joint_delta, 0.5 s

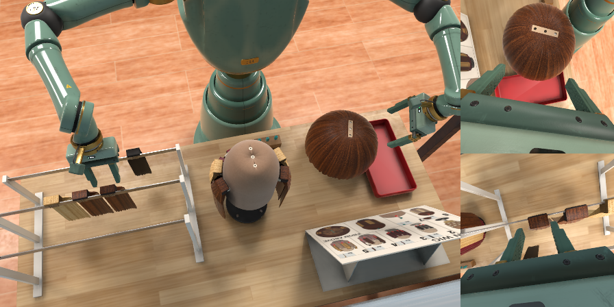R joints 104 76 -101 96 -119 81 -2, 511 -470 313, 34 0 -94, 0 -100 0, 48. L joints 71 58 -70 73 143 -110 -66, 479 364 236, -19 -46 -87, -93 38 0, 110. Torso joints 357. Base. Camera 920 -231 1205, -42 9 -90, 20 98 0

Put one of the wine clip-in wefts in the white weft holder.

R506461511717368576788500 L501501500501501499501500 T499 B500500500
